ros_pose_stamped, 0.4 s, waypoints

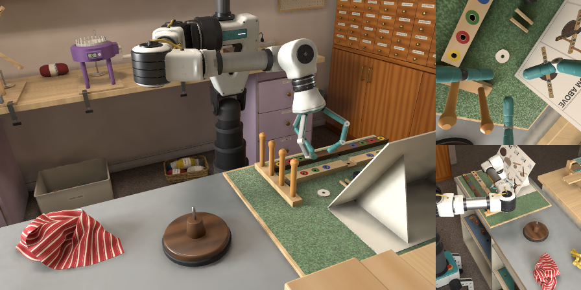R 595 36 111, 29 12 -95, 95 5 30, 44, tips 0 -29 168, 25 15 168, -25 14 168. Base. Camera 1261 -475 588, -85 28 -46, 34 94 -6
pose: {position: {x: 0.5947, y: 0.0361, z: 0.1106}, orientation: {x: 0.674, y: 0.722, z: 0.146, w: 0.067}}
gripper: {position: 0.0445}
thumb: {thumb_x: 0.0000, thumb_y: -0.0285, thumb_z: 0.1676}
index: {index_x: 0.0249, index_y: 0.0147, index_z: 0.1676}
middle: {middle_x: -0.0245, middle_y: 0.0143, middle_z: 0.1678}
base: {forward: 0.0000, left: 0.0000, turn_left: 0.000}

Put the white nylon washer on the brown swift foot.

pose: {position: {x: 0.6106, y: 0.0447, z: 0.0253}, orientation: {x: 0.680, y: 0.733, z: 0.000, w: 0.002}}
gripper: {position: 0.0447}
thumb: {thumb_x: 0.0000, thumb_y: -0.0287, thumb_z: 0.1676}
index: {index_x: 0.0251, index_y: 0.0146, index_z: 0.1678}
middle: {middle_x: -0.0248, middle_y: 0.0144, middle_z: 0.1679}
base: {forward: 0.0001, left: 0.0000, turn_left: 0.000}
